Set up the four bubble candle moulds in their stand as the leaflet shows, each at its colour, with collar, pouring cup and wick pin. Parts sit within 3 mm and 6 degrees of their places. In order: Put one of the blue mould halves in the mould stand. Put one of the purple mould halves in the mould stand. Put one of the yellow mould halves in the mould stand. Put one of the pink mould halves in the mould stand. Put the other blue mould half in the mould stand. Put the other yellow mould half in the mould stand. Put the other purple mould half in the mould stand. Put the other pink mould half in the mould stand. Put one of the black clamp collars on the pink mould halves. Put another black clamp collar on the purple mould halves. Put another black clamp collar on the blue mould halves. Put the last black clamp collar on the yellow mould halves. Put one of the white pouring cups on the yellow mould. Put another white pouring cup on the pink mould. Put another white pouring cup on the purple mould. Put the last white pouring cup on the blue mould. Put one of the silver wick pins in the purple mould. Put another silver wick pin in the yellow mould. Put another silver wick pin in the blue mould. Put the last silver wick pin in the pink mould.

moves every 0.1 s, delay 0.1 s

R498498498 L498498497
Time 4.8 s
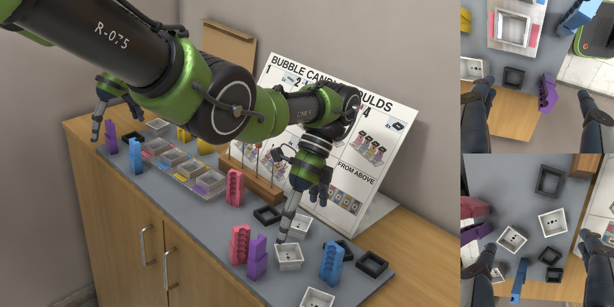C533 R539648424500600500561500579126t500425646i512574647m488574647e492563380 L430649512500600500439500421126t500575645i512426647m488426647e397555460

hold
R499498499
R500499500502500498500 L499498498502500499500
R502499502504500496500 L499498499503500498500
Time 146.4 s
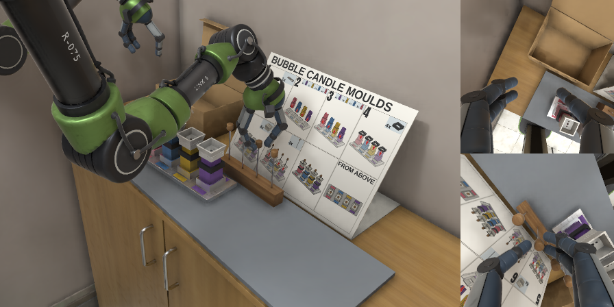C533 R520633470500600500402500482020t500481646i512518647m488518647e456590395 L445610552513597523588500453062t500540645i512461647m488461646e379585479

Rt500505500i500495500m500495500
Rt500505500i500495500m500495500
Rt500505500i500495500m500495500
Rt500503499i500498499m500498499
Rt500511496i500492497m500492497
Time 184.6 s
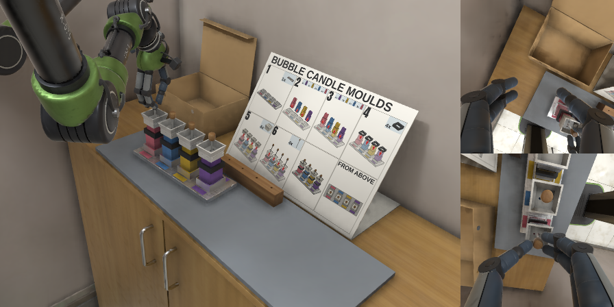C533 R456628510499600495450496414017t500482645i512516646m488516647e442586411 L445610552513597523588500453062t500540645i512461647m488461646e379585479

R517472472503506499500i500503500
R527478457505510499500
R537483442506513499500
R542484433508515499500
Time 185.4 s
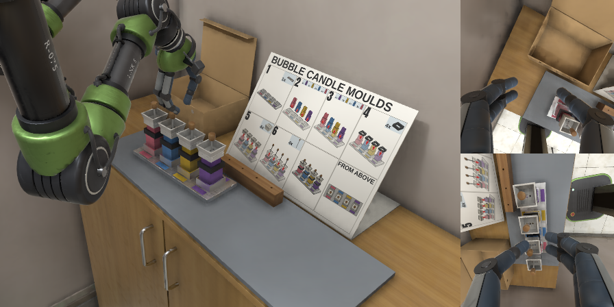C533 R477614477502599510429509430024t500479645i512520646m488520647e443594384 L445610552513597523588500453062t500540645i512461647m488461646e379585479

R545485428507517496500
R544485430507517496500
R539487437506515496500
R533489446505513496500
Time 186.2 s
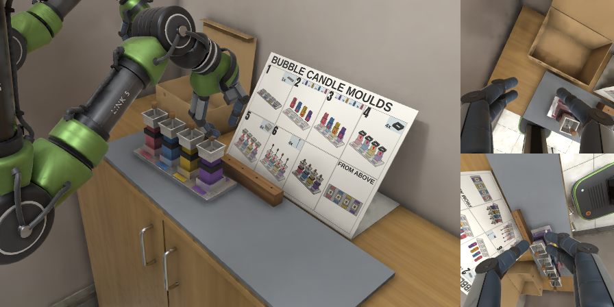C533 R499606440514597521413522456024t500479646i512520646m488520647e430593358 L445610552513597523588500453062t500540645i512461647m488461646e379585479

R500500499500501500500
hold
hold
hold
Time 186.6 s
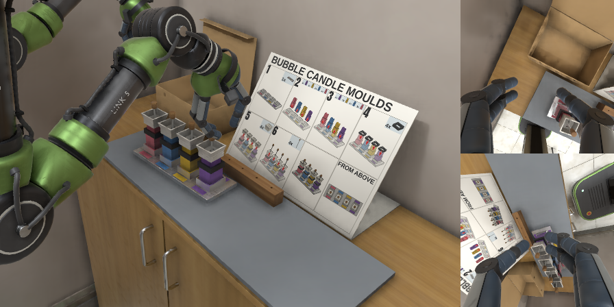C533 R499606440514597521412522457024t500479646i512520646m488520647e430593358 L445610552513597523588500453062t500540645i512461647m488461646e379585479

hold
hold
hold
R499500500
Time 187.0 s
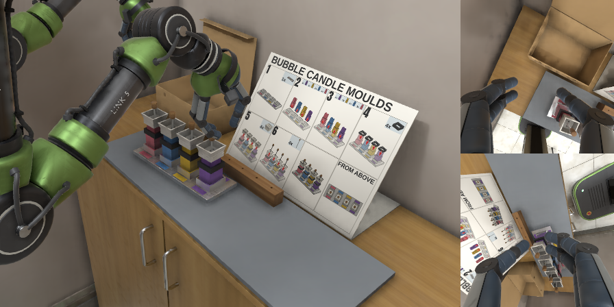C533 R499606440514597521412522457024t500479646i512520646m488520647e430593358 L445610552513597523588500453062t500540645i512461647m488461646e379585479

hold
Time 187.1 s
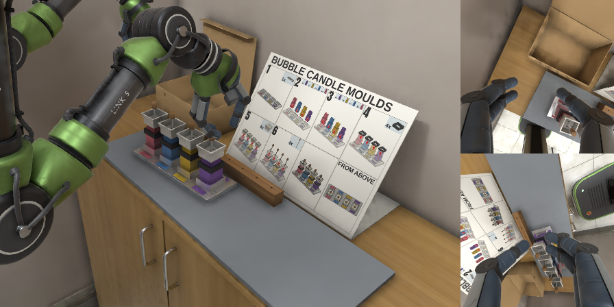C533 R499606440514597521412522457024t500479646i512520646m488520647e430593358 L445610552513597523588500453062t500540645i512461647m488461646e379585479

hold
hold
hold
hold
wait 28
done
